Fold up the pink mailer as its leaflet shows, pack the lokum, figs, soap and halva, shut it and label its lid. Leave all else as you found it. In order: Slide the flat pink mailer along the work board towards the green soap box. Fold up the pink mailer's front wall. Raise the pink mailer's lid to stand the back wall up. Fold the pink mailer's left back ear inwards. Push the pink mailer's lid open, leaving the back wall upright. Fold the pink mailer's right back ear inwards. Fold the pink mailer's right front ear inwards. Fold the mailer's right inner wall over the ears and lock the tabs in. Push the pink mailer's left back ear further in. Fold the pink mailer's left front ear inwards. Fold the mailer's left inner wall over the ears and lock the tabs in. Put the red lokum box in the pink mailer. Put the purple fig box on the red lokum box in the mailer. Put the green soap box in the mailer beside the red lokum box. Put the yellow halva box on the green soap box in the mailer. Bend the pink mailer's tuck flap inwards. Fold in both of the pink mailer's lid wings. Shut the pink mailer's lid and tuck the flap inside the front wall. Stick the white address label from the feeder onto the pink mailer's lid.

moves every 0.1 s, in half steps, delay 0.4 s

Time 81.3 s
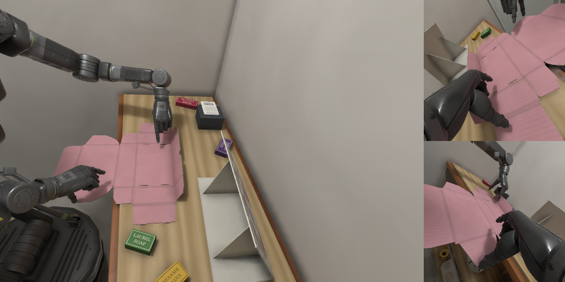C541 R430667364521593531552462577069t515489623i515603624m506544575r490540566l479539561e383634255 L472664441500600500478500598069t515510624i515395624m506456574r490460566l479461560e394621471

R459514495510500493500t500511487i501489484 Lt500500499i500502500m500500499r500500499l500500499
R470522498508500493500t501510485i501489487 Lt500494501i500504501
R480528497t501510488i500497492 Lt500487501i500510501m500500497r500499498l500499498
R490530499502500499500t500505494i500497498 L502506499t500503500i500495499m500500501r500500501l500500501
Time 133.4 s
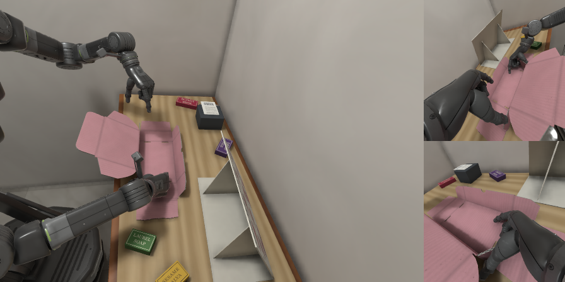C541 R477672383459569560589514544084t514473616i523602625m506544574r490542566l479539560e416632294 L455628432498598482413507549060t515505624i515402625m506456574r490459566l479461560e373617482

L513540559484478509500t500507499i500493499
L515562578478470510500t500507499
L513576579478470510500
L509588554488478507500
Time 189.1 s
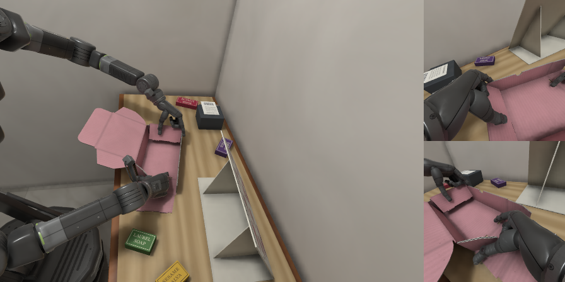C541 R478674384470573561590500544067t534491618i522602625m506544574r490541566l480539559e412635293 L488661438514587453401508486059t511504624i517403626m506456574r490460566l479461560e384611483

L496532505514512522500t497499500i497508501
L495532498525518521500t497499500i495508501
L494530494530522518500t495499500i496509501m500499504
L493530490531524515500t493500499i496510501
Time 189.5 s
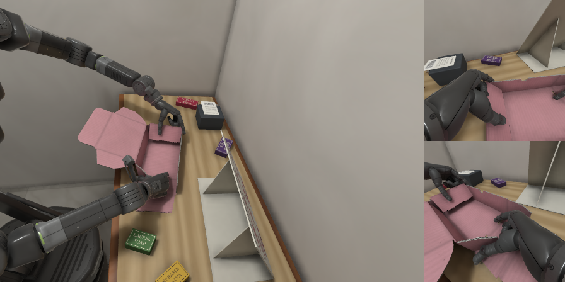C541 R478674384470573561590500544067t534491618i522602625m506544574r490541566l480539559e412635293 L488661440516583446403503476059t511504624i519403627m506457571r490460566l479461560e383611483

L493530488528522514500t490500499i497511502m500499505
L493530488518516513500t486500499i497511502m500499505
L492530486509512509500m499499506
Lt482500499i499512502m499498507
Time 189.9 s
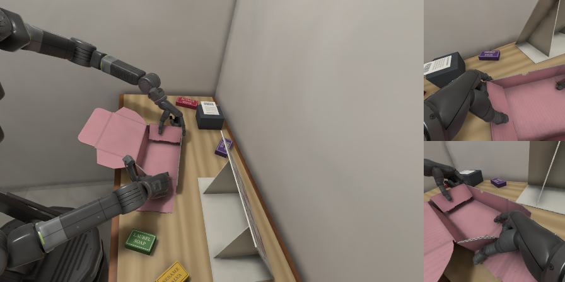C541 R478674384470573561590500544067t534491618i522602625m506544574r490541566l480539559e412635293 L488663441503592460401497487059t520503624i516401625m506457570r490460566l479461560e389610481

Lt480500499m499497508
L492530486t478500498i500512502
Lt477499498m498496508
Lt476499498i501511503
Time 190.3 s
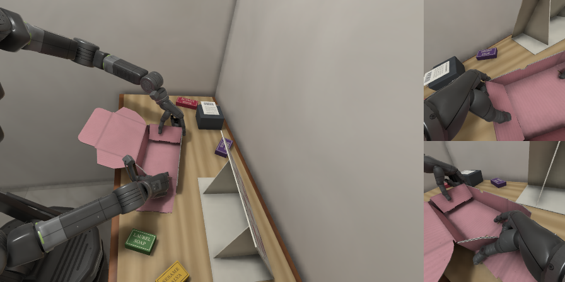C541 R478674384470573561590500544067t534491618i522602625m506544574r490541566l480539559e412635293 L488663442499595469400496491058t524503624i513400625m507458571r490460566l479461560e391609481

Lt475499497
Lt473499497m499496508
Lt471498497i500514503
Lt470498497m499495508
Lt469497496
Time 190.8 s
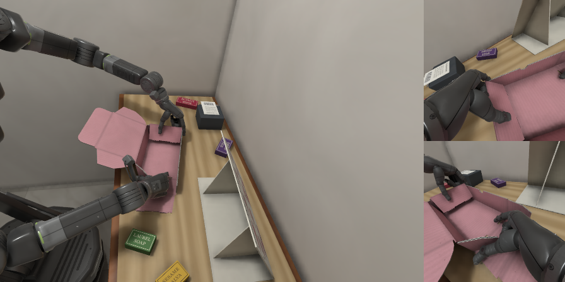C541 R478674384470573561590500544067t534491618i522602625m506544574r490541566l480539559e412635293 L488663442499595469401496491059t524503624i514399625m506458572r490460566l479461560e391609481

Lt468497495
Lm500494508
Lm500494509
hold
hold
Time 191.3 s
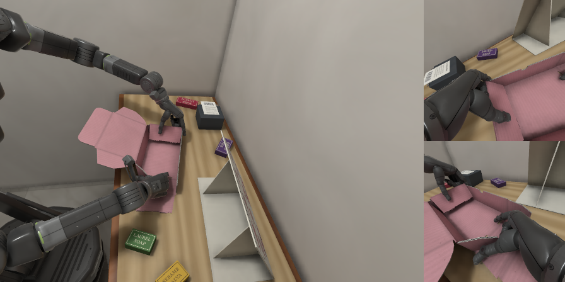C541 R478674384470573561590500544067t534491618i522602625m506544574r490541566l480539559e412635293 L488663442499595468401496490059t522503625i515399625m506458573r490460566l479461560e391609481

Li501513503
Lm499495510
Lt470497496
Lt471497496
Lm498495510
hold
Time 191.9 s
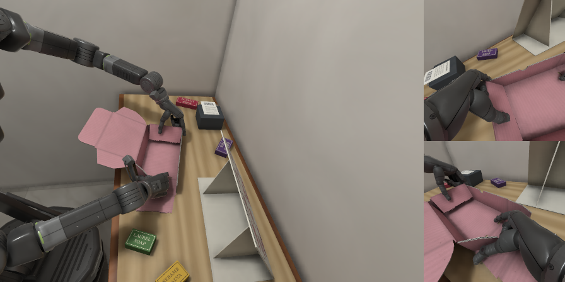C541 R478674384470573561590500544067t534491618i522602625m506544574r490541566l480539559e412635293 L488662441499595468401496490060t521503625i514399625m507456573r490460566l479461560e391609481

Lm499496510
Li501513503
hold
Lt472497496
hold
Lm499497510
hold
hold
Lt471497496m500497509
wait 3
Lt470497495
Li501512502
hold
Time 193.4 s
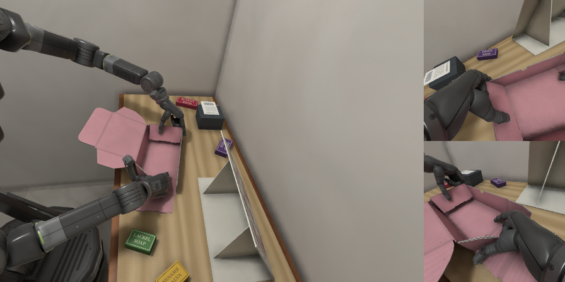C541 R478674384470573561590500544067t534491618i522602625m506544574r490541566l480539559e412635293 L488662442499595468401496490060t521504624i515399625m506457574r490460566l479461560e391609481

Lt471496496m500497508
Li501510502
hold
hold
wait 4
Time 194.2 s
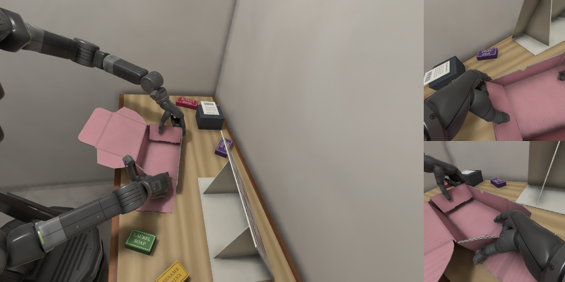C541 R478674384470573561590500544067t534491618i522602625m506544574r490541566l480539559e412635293 L488662441499595468401495490059t520504624i516402626m506457574r490460566l479461560e391609481

hold
hold
hold
hold
hold
hold
Li502510502
Lm499498508
hold
Li501510502
hold
hold
hold
Lm500498507
hold
hold
hold
hold
hold
hold
hold
hold
hold
hold
hold
Lm499498507
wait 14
Li500509502
hold
hold
hold
hold
Lt471496496
Li501511502
hold
hold
hold
hold
hold
Li501509502
hold
hold
hold
hold
hold
Li502510502
hold
hold
hold
L491530484492502507500
L495528482481494508500i501510502
L496524480478492510500e498506496
L496522480482494509500m500498508
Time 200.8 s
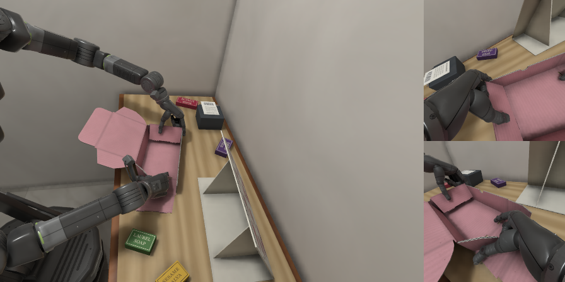C541 R478674384470573561590500544067t534491618i522602625m506544574r490541566l480539559e412635293 L488662441499595468401495490059t520504624i516402626m506457574r490460566l479461560e391609480

L496522480490500507500t481496497i499508502
L496524480497504506500t484497497
Lt486497497i498509501
Lt488497498m500497509
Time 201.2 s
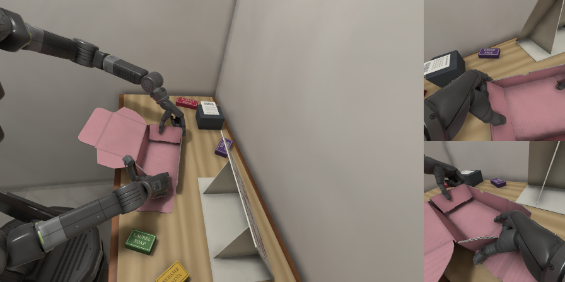C541 R478674384470573561590500544067t534491618i522602625m506544574r490541566l480539559e412635293 L488662440501589454403490480058t508504623i517404626m506457573r490460566l479461560e390609481

Lt490497498i498509501
L494524480t492498499i498506501
Lt493498499i498506501
Lt495499499i498507501m500497510
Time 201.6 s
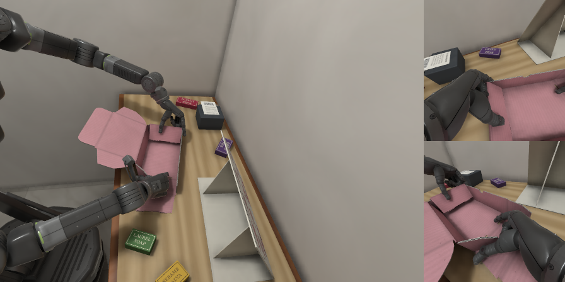C541 R478674384470573561590500544067t534491618i522602625m506544574r490541566l480539559e412635293 L489662440501588453403489479058t507504623i516404626m506457573r490460566l479461560e390610481

Lt496499499
Lt497499500
Lt499500500
Lt501500500i499508501
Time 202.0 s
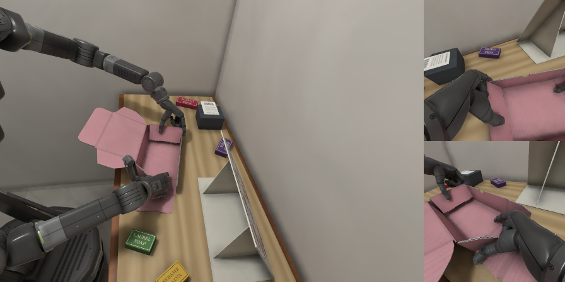C541 R478674384470573561590500544067t534491618i522602625m506544574r490541566l480539559e412635293 L488662440500588453403490480058t508504623i515403626m507457573r490460566l479461560e390610481

Lt502500500
Lt503500501
Lt503500501i500508502
Lt503500501m498497507
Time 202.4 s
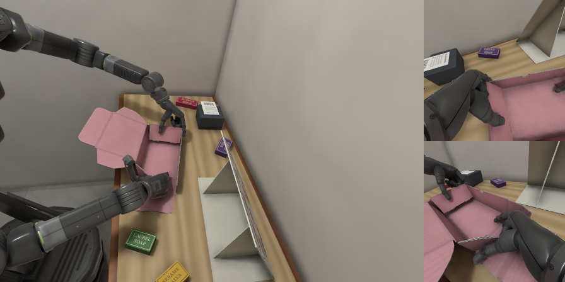C541 R478674384470573561590500544067t534491618i522602625m506544574r490541566l480539559e412635293 L489662440500588453402490481059t509504623i514404626m507457575r490460566l479461560e391610481

Lt503500500
Li501509502
Lt502500500m499497506
hold
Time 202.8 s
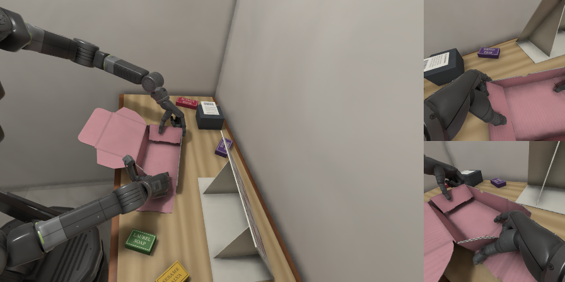C541 R478674384470573561590500544067t534491618i522602625m506544574r490541566l480539559e412635293 L489662440500588453402490481060t513505624i514402626m507457575r490460566l479461560e391610481

R495520496
R494508497 Li500508501
R488498495498500508500 Lm500498505
R480494493498502505500
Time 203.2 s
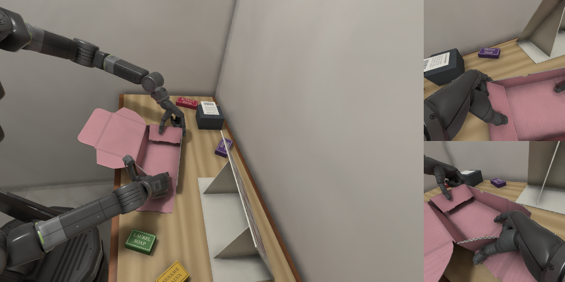C541 R478674384470573561590500544067t534491618i522602625m506544574r490541566l480539559e412635293 L489662440500589453402490481060t516505624i515402626m506457575r490460566l479461560e390610481

R474494494499508503500 Li499504501
R470496503501512502500i499498501 Lm500498505
R474500514503514501500
R482502526503516501500 Lt499499500
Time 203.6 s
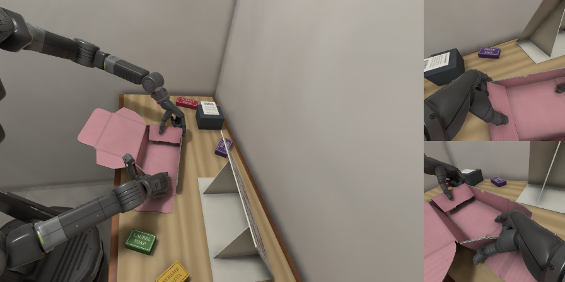C541 R476673384469573561590502543067t534491618i519602625m506544574r490541566l479539560e411635291 L489662440500588453402490481059t516506624i516406627m506457575r490460566l479461560e390610481

R491502534501516502500t501502501 Li499504500m500499505
R498502535499514503500t501505501
R504508528499510503500t503508502 Li498501500
R504520520499504503500 Lt498499500
